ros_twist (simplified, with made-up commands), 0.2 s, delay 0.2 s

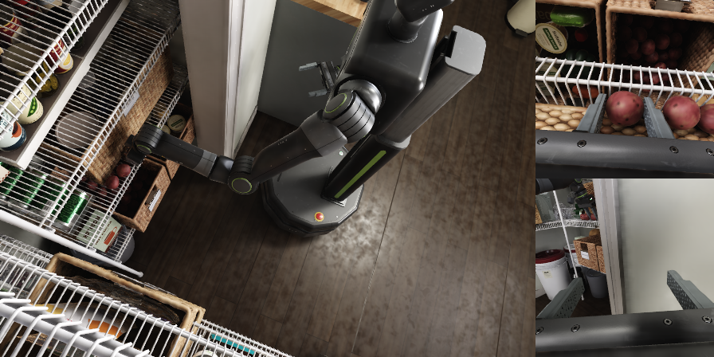R 229 -157 747, 79 60 -7, 61 -79 3, 110. L 666 406 787, 45 0 -89, 0 100 0, 47. Camera 205 751 1930, 1 -36 -93, -92 -36 13

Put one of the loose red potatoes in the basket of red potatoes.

right_twist: {linear: {x: 0.000, y: 0.000, z: 0.000}, angular: {x: 0.00, y: 0.00, z: 0.00}}
right_gripper: {position: 0.110}
left_twist: {linear: {x: -0.020, y: 0.008, z: 0.044}, angular: {x: 0.00, y: -0.07, z: 0.00}}
left_gripper: {position: 0.042}
